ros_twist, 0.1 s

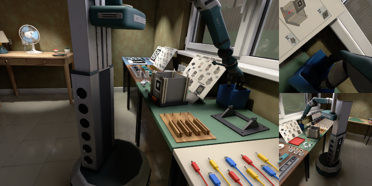R 702 240 828, 6 -11 -99, 87 49 0, 43, tips 15 18 124, 24 76 125, 7 76 125. Base. Camera 378 -736 1095, -25 90 -36, 96 28 5

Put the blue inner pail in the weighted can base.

twist: {linear: {x: 0.026, y: 0.016, z: -0.089}, angular: {x: 0.00, y: 0.00, z: 0.00}}
gripper: {position: 0.045}
thumb: {thumb_x: 0.000, thumb_y: -0.030, thumb_z: 0.000}
index: {index_x: 0.000, index_y: 0.029, index_z: 0.000}
middle: {middle_x: 0.000, middle_y: 0.033, middle_z: -0.002}
cmd_vel: {linear: {x: 0.000, y: 0.000}, angular: {z: 0.00}}
